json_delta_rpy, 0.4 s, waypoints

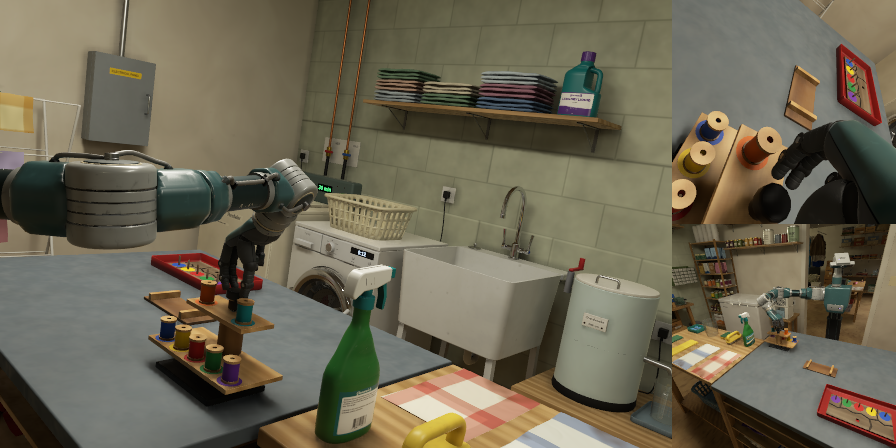R 560 -298 170, 0 0 -100, 18 98 0, 38, tips 15 20 125, 24 73 125, 6 73 125, -10 40 66, -22 39 60. Base. Camera -58 -1075 454, 73 67 -15, 68 -72 15

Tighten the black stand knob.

{"arm": {"position": {"x": 0.9, "y": 0.2, "z": -1.4}, "rotation": {"roll": 0.1, "pitch": 0.3, "yaw": 48.4}, "thumb": {"thumb_x": -0.1, "thumb_y": -0.2, "thumb_z": 0.0}, "ring": {"ring_x": -0.1, "ring_y": -0.1, "ring_z": -0.1}, "little": {"little_x": 0.5, "little_y": 0.5, "little_z": -0.3}}, "base": {"forward": 0.0, "left": 0.1, "turn_left": 0.0}}
